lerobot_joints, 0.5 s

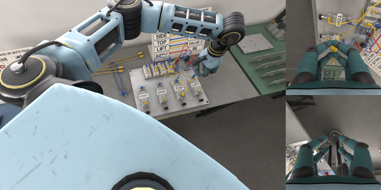R joints 102 75 -97 67 -83 102 -43, 444 -546 353, -8 12 -99, -83 -56 0, 25, tips 19 -20 131, 19 21 131, -19 20 131, -19 -21 131. L joints 86 13 -91 79 -98 81 122, 519 -17 268, 11 -8 -99, 56 83 0, 0, tips 19 3 132, 19 -8 133, -19 -6 132, -19 6 132. Torso joints 876. Base. Head 35 67. Camera 102 31 711, 32 23 -92, 58 -81 0
{"right_j1.pos": 102.4, "right_j2.pos": 75.5, "right_j3.pos": -96.7, "right_j4.pos": 66.5, "right_j5.pos": -83.2, "right_j6.pos": 101.6, "right_j7.pos": -42.5, "right_grip.pos": 22, "right_thumb_x.pos": 18.6, "right_thumb_y.pos": -20.3, "right_thumb_z.pos": 131.2, "right_index_x.pos": 18.6, "right_index_y.pos": 20.8, "right_index_z.pos": 131.2, "right_middle_x.pos": -18.6, "right_middle_y.pos": 20.4, "right_middle_z.pos": 131.1, "right_ring_x.pos": -18.6, "right_ring_y.pos": -20.7, "right_ring_z.pos": 131.1, "left_j1.pos": 85.5, "left_j2.pos": 12.7, "left_j3.pos": -90.5, "left_j4.pos": 78.9, "left_j5.pos": -98.2, "left_j6.pos": 80.9, "left_j7.pos": 122.4, "left_grip.pos": 0, "left_thumb_x.pos": 18.6, "left_thumb_y.pos": 2.9, "left_thumb_z.pos": 132.0, "left_index_x.pos": 18.6, "left_index_y.pos": -8.2, "left_index_z.pos": 132.6, "left_middle_x.pos": -18.6, "left_middle_y.pos": -6.4, "left_middle_z.pos": 132.4, "left_ring_x.pos": -18.6, "left_ring_y.pos": 6.4, "left_ring_z.pos": 132.3, "t1.pos": 875.6, "forward.pos": 0.0, "left.pos": 0.0, "turn_left.pos": 0.0, "pan.pos": 35.5, "tilt.pos": 66.9}

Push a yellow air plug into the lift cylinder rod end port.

{"right_j1.pos": 102.4, "right_j2.pos": 75.5, "right_j3.pos": -96.7, "right_j4.pos": 66.5, "right_j5.pos": -83.2, "right_j6.pos": 101.7, "right_j7.pos": -42.5, "right_grip.pos": 22, "right_thumb_x.pos": 18.6, "right_thumb_y.pos": -20.3, "right_thumb_z.pos": 131.1, "right_index_x.pos": 18.6, "right_index_y.pos": 20.8, "right_index_z.pos": 131.2, "right_middle_x.pos": -18.6, "right_middle_y.pos": 20.4, "right_middle_z.pos": 131.0, "right_ring_x.pos": -18.6, "right_ring_y.pos": -20.4, "right_ring_z.pos": 131.1, "left_j1.pos": 74.0, "left_j2.pos": 4.1, "left_j3.pos": -95.1, "left_j4.pos": 65.1, "left_j5.pos": -108.4, "left_j6.pos": 59.5, "left_j7.pos": 109.1, "left_grip.pos": 0, "left_thumb_x.pos": 18.6, "left_thumb_y.pos": -5.4, "left_thumb_z.pos": 128.0, "left_index_x.pos": 18.6, "left_index_y.pos": 4.5, "left_index_z.pos": 126.7, "left_middle_x.pos": -18.6, "left_middle_y.pos": 5.4, "left_middle_z.pos": 127.3, "left_ring_x.pos": -18.6, "left_ring_y.pos": -5.0, "left_ring_z.pos": 126.3, "t1.pos": 875.6, "forward.pos": 0.2, "left.pos": 0.1, "turn_left.pos": 0.0, "pan.pos": 35.5, "tilt.pos": 66.9}
